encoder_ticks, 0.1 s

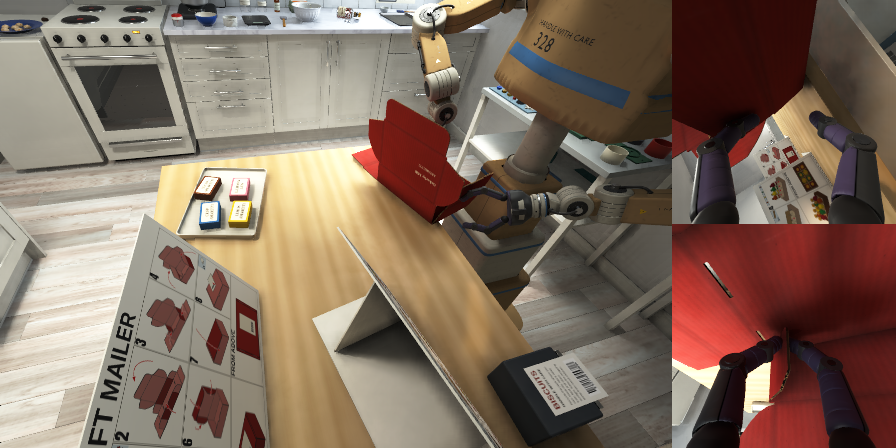R joints 71 7 -112 88 -62 -41 83, 391 -114 870, 38 -3 -93, 7 100 0, 0, tips 0 -9 146, 0 6 146. L joints -21 34 -45 112 18 -10 -7, 307 135 915, 79 -48 -40, -15 48 -87, 58, tips 0 38 147, 0 -37 146. Torso joints 639. Base. Camera 859 628 1465, -25 -67 -70, -96 28 6
2853,2130,769,3050,1345,1586,2992,0,0,-9,146,0,6,146,1814,2434,1531,3320,2257,1938,1967,58,0,38,147,0,-37,146,639,0,0,2048

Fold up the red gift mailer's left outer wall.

2853,2131,769,3049,1348,1587,2988,1,0,8,138,0,-17,132,1795,2527,1552,3348,2218,1936,2027,61,0,38,147,0,-40,147,639,0,0,2048
